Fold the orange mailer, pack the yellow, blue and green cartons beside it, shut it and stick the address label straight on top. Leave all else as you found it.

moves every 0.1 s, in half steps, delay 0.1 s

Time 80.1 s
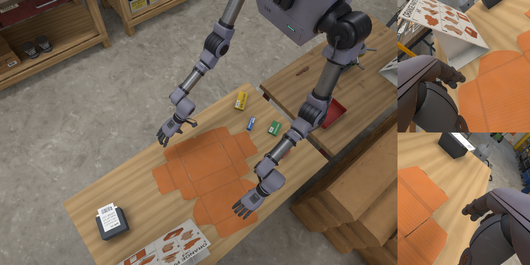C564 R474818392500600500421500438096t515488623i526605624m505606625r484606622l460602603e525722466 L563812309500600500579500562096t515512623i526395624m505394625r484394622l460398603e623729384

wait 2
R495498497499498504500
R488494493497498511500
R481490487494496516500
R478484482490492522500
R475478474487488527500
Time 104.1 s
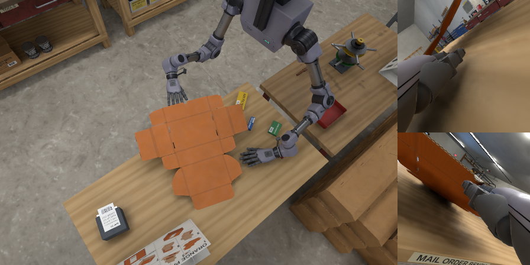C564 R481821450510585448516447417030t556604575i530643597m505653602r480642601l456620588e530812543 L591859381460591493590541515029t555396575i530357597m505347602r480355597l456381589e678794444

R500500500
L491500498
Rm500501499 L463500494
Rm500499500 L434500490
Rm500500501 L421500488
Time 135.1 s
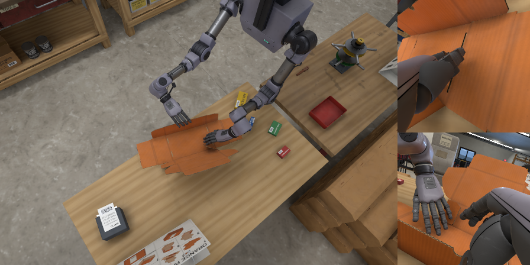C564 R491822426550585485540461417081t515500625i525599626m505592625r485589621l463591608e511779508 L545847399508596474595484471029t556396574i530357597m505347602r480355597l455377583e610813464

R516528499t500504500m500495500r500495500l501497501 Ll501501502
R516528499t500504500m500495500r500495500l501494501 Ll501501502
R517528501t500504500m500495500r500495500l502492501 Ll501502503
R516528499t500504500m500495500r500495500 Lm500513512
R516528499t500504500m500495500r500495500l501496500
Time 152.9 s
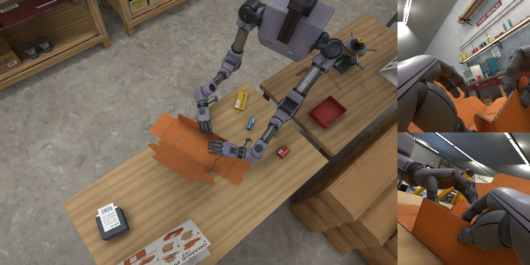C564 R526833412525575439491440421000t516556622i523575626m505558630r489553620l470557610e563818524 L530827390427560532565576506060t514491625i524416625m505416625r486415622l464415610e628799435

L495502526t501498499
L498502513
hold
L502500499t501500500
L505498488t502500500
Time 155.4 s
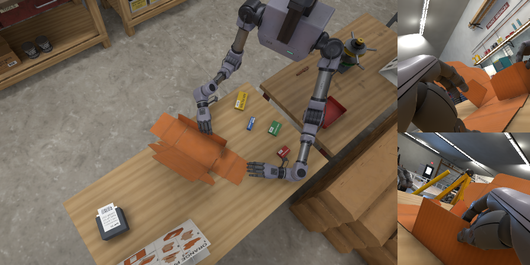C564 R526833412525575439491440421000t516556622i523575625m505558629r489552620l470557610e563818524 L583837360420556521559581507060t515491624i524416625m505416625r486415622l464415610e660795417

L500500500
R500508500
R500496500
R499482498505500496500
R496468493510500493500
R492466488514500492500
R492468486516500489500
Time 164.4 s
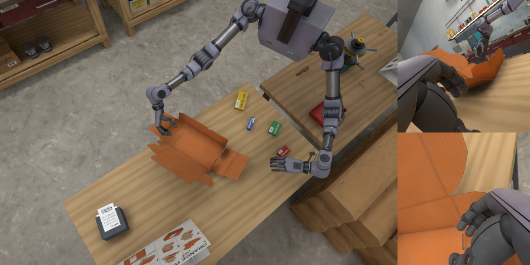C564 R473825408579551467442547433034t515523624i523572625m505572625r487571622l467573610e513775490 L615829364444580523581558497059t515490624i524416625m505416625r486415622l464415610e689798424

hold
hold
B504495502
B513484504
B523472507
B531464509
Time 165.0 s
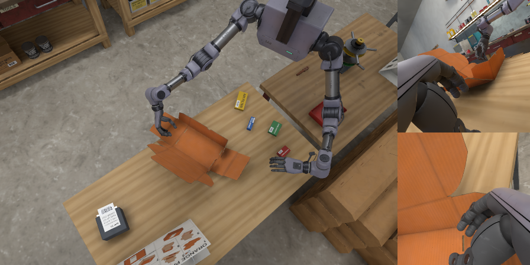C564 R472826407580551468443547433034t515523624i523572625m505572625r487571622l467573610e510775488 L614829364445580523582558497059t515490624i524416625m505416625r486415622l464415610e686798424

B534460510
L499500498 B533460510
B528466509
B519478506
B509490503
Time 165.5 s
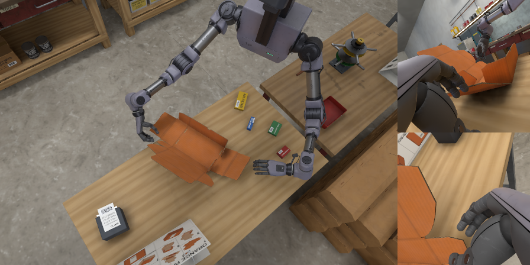C564 R447824398580552470445546431034t515523624i523572625m505572625r487571622l467573610e485775481 L590829360443580521581558500059t515490624i524416625m505416625r486415622l464415610e663798423

hold
hold
hold
hold
hold
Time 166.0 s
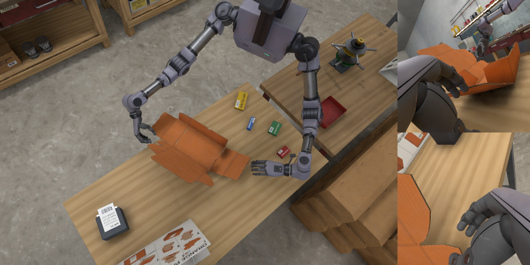C564 R445825396581551471445547430034t515523624i523572625m505572625r487571622l467573610e482775480 L589829359443580521582558500059t515490624i524416625m505416625r486415622l464415610e660798422

hold
R525512494495500504500 L498512501
R547524490492500507500 L496524501
R553530490 L497528505
R540524488 L497526503
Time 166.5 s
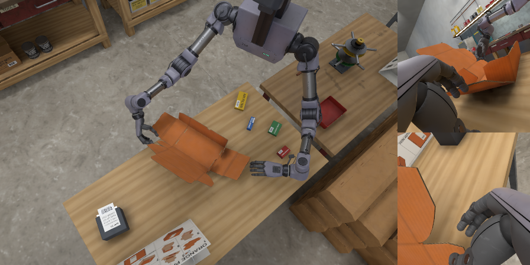C564 R450828395579553469444543429034t515523624i523572625m505572625r487571622l467573610e486783483 L588832359443580521581558500059t515490624i524416625m505416625r486415622l464415610e659798422

R535520483498500499500 L490522501
R533522486 L490516503
R536524487 L495518506
R534522488 L495516506
R519512492 L496508501
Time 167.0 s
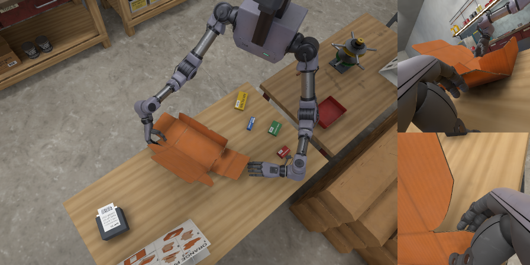C564 R461835391579552469444542429034t515523624i523572625m505572625r487571622l467573610e494791483 L586838361443580521581558501059t515490624i524416625m505416625r486415622l464415610e655800423

R506504498
hold
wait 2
L500500500
R499500498 L501502502
R499498496
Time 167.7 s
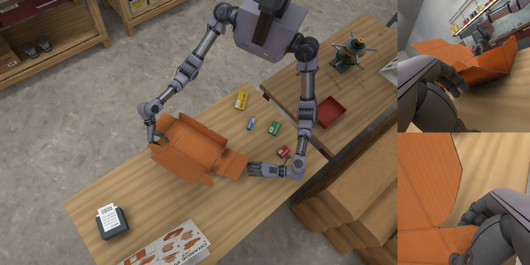C564 R463836391579552469444542429034t515523624i523572625m505572625r487571622l467573610e494791483 L586838361443580521582558500059t515490624i524416625m505416625r486415622l464415610e655800423

hold
R500500500
hold
hold
Rt500502500i500497500m500497500r500496500l500498500
Rt500504500i500495500m500496500r500495500l501496500
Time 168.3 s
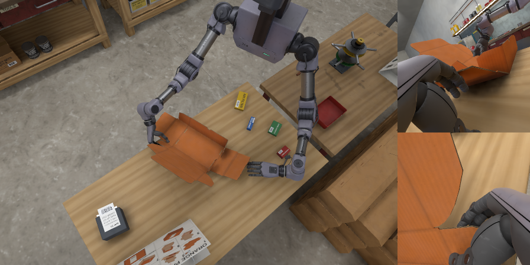C564 R463835390579552469444542429034t515523624i523571625m505571625r487571622l467572610e494791483 L586839361443580521582558500059t515490624i524416625m505416625r486415622l464415610e655800423

Rm500496500r500495500
Rt500503500i500495500m500496500r500495500l501495500
Rt500503500i500495500m500496500r500495500l501494500
Ri500495500m500496500r500495500l501494500
Rt500503500i500495500m500495500r500495500l501493499
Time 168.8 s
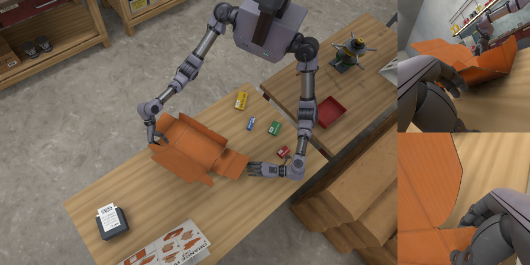C564 R463835390579552469444542429021t515528624i522563625m505565625r488563622l468564610e494791483 L586839361443580521582558500059t515490624i524416625m505416625r486415622l464415610e655800423

Rt500503500i500495500m500496500r500495500l501493499
Rt500503500i500495500m500495500r500495500l501494500
Rt500504500i500495500m500495500r500495500l501496500
Rt500504500i499495500m500495500r500495500l501496500
Rt500504500i499494500m500495500r500495500l501495500
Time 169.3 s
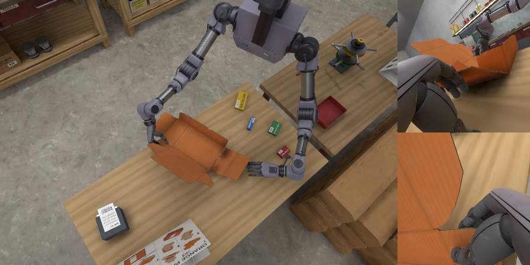C564 R463835390579552469444542429010t515532624i521556626m505557625r489555622l470556609e494791483 L586839361443580521582558500059t515490624i524416625m505416625r486415622l464415610e655800423

Rt500504500i499494499m500495500r500496500
Rt500504500m500495500
Rt500504500m500496500
Rt501506498i500496499m500499499r500498500l500498500
Rt503522491i499488495m500496497r500496500l501496500
Rt505536481i498480490m500491495
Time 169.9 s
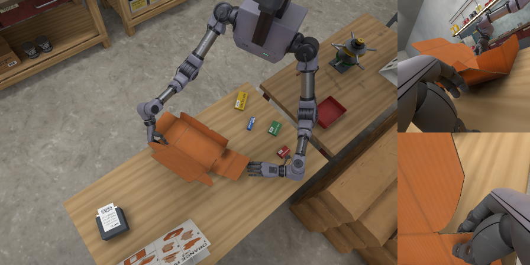C564 R463835390579552469444542429001t515536624i521552625m505552625r489551622l471552609e494791483 L586839361443580521582558500059t515490624i524416625m505416625r486415622l464415610e655800423

Rt506539477i498477487m500490494r501493496l500496499
Ri498476487m500489495r501492496l500496499
Ri498475487m500489494l500496499
Rr500494497l500498499
Ri498474486l499498499
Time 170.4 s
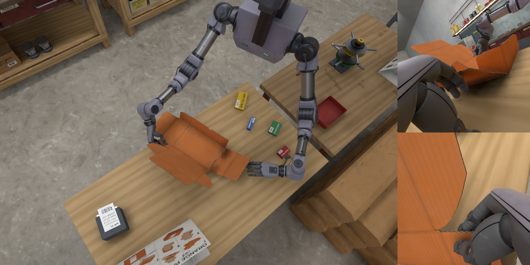C564 R463835390579552469444542428000t515540623i521552625m505550624r489548622l472548609e494791483 L586839361443580521582558500059t515490624i524416625m505416625r486415622l464415610e655800423

hold
R503498503490500507500l499500500
R505496509479500515500
R508496512474500518500m500490495l499500500
R508494512472500519500l499499500
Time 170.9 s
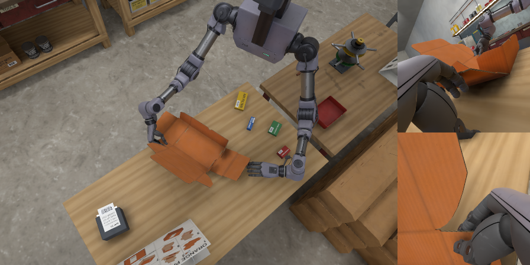C564 R463835391576554464442533426000t516540623i521552626m505550624r489548621l472548609e496795487 L586839361443580521582558500059t515490624i524416625m505416625r486415622l464415610e655800423

R507494510470500517500
R508496512470500517500
R508498512472500519500
R508500512472500519500
R508502512472500517500t504536479i498473485m500491495r500496498l500499499
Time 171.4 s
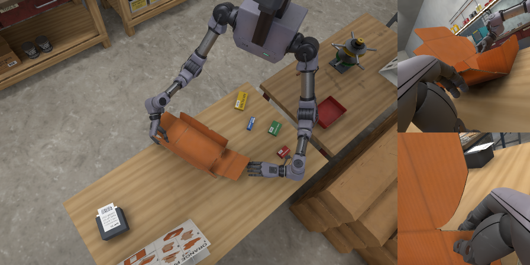C564 R465833393567555450439502421000t516540623i521552626m505550624r489547621l472547609e501804499 L586839361443580521582558500059t515490624i524416625m505416625r486415622l464415610e655800423

R508504512472500517500
R508506512470500519500
R508508512470500519500
R507510508481500512500i498471484r500498499l499501501
hold
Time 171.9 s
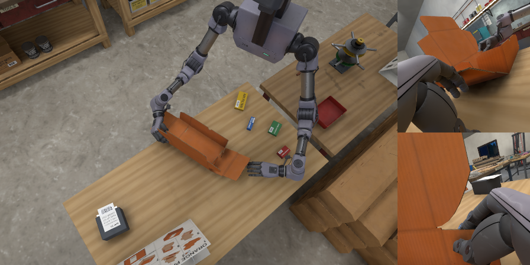C564 R467833396557550435442468425000t517540623i521553626m505549624r489546620l472546608e502809510 L586839361443580521582558500059t515490624i524416625m505416625r486415622l464415610e655800423

R502508499
hold
Rm500492495r500499500l500499500
R502508501495502504500
R505508503490502507500
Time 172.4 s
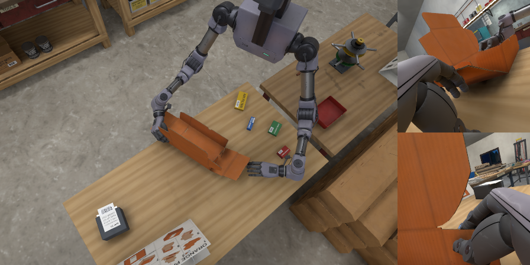C564 R467833397557548434442466426000t517540623i521553626m505549624r489546621l472547609e502809511 L586839361443580521582558500059t515490624i524416625m505416625r486415622l464415610e655800423

R503508503492502507500
R502508499t502536480l500499499
hold
hold
Rt501535480i497470483l499501500
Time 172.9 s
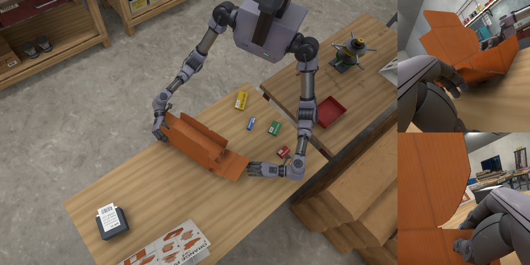C564 R467833397555547432443462427000t517540623i521553626m505549624r489546621l472546608e502809512 L586839361443580521582558500059t515490624i524416625m505416625r486415622l464415610e655800423

L499498502
L486486510500498508500
L473476523500496515500
L466472527499496517500
L464470527499494519500
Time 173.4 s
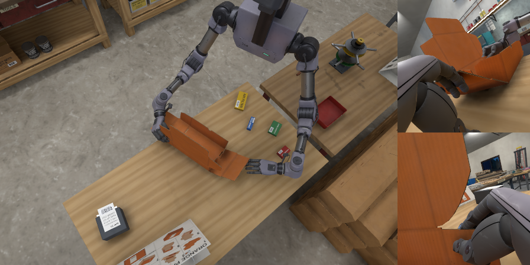C564 R467833397555547432443462427000t517540623i521553626m505549624r489546621l472547608e502809512 L582835364438576520577563502059t515490624i524416625m505416625r486415622l464415610e656802426

L464468527499494519500
L464470527499494517500
L467470529498492507500
L468468533499492498500
L467470537500492494500i500499500
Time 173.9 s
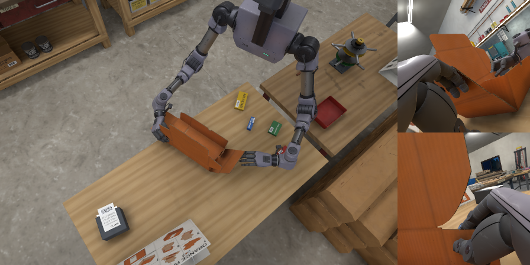C564 R467833397555547432443462427000t517540623i521553626m505549624r489546621l472547608e502809512 L571825373429569514570571506059t515490624i524416625m505416625r486415622l464415610e659807436

L465474538500490492500
Rt500535480i497469482m500493496l499501500 L464476540500490492500
L464482540500490494500
L460486539502488493500
L459490537505488490500
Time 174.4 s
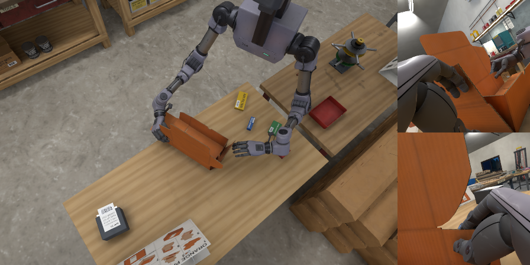C564 R467833397555547432443462427000t516540623i521553626m505550624r489546621l472548608e502809512 L562820382432573508573567513059t515490624i524416625m505416625r486415622l464415610e655812446

Rl499501501 L457494538507488489500
L460498535508488491500
L475498522507492494500i500498500
Rl500499500
hold
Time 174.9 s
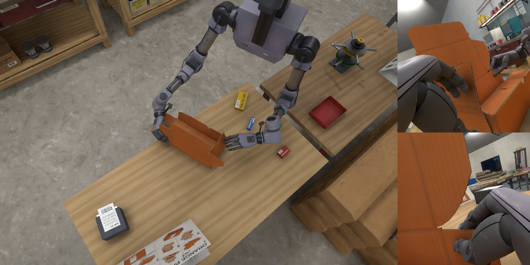C564 R467833397555547431443462427000t516540623i521553626m505550624r489547621l472549609e502809511 L553819390437578506576560524059t515490624i524417625m505416625r486415622l464415610e639818459

L502502499
R502510499501500502500 Li500497500
L497502509500498500500
L490502528502492499500i500497501
Rt500534481i497468481l500499500 L481504541503488497500
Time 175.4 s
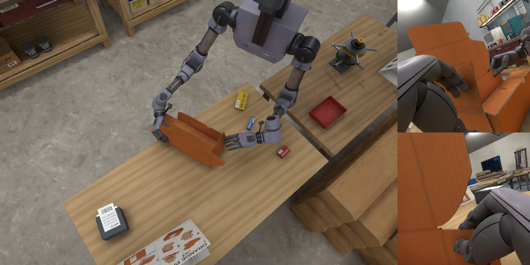C564 R467833397555548432443461427000t516540623i521553626m505550624r489547621l472548609e502809512 L552819392437578505576560526059t515490624i524416625m505416625r486415622l464415610e636818464

L474508537505492496500
L468512526505498496500
L467516522505500496500
R502510501 L469516516501504498500i500497499
L473518502496508501500
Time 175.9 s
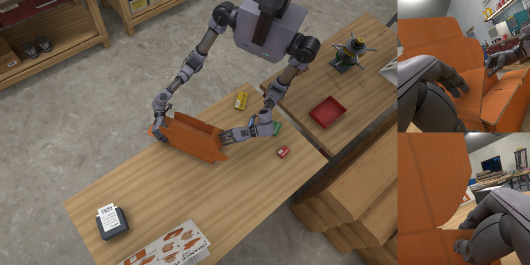C564 R467833397555548432443461427000t516540623i521553626m505550624r489547621l472547609e502809511 L545822400439579506576557530060t515490624i524414626m505416625r486415622l464415610e622818474

L480518487493510504500i500499499
L482518482491510505500
L483522486490510503500i500502500
L485528492493508498500m500499501
L488530495495506491500i500502500
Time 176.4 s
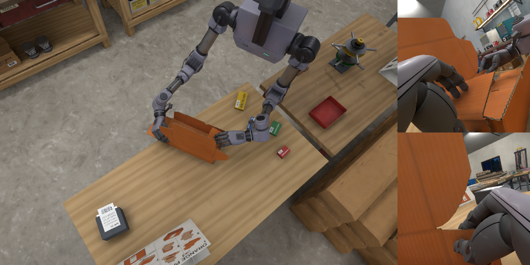C564 R467832397555548432443461427000t516540623i521553626m505550624r489547621l472547609e502809511 L540826396437578505577561519063t514493624i524415625m505415625r486415622l464415610e622818468

L489534499497504484500t501497501
L492530500499502484500
L494522502t502496501
Li500502500m500501500r500501500
L499516504505500496500t501491500i500504500m500502500
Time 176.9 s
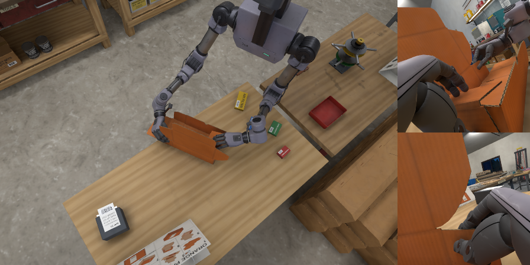C564 R467833397555548432443461427000t516540623i521553626m505550624r489547621l472547609e502809511 L539830395443582504582555515063t514493625i524416625m505413625r485412621l464415609e618817467

Rt499534482m500493497l500499500 Lm500503500
hold
L495514497503502497500t502493500
L495516483503510497500
Ri497467480m500493496 L494518466503514497500
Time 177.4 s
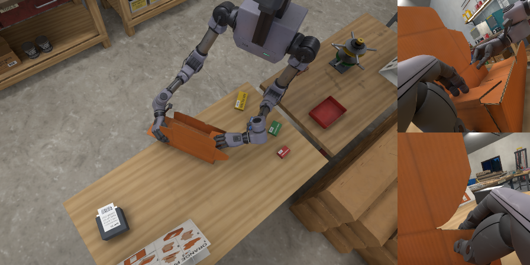C564 R467832397555548432443461427000t515540623i521553626m505550625r489547621l472546609e502809511 L539830395444582506582555513061t514492625i524419625m505412625r485411621l464414609e619817466

L496516459505516496500t500494500
L497516461505516496500r500502501
L497516463505516496500
L503510470505510496500
L517498489506498498500t500495500r500501500
